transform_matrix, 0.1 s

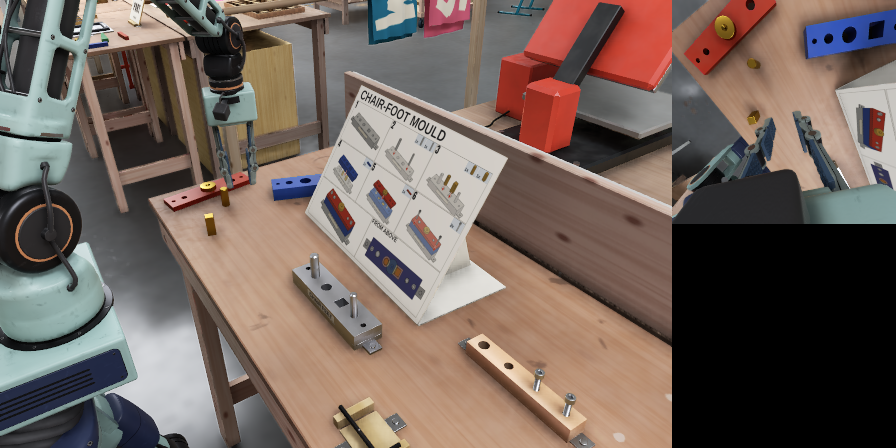R 415 277 1004, 0 0 -100, 97 -26 0, 34. Base. Camera 83 -696 1506, 42 74 -53, 86 -52 -4
matrix: 0.260 0.966 0.000 0.415 0.966 -0.260 -0.003 0.277 -0.003 0.001 -1.000 1.004; gripper: 0.034
base: 0.000 0.000 0.000

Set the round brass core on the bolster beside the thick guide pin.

matrix: 0.260 0.966 0.002 0.412 0.966 -0.260 0.003 0.328 0.004 0.001 -1.000 0.997
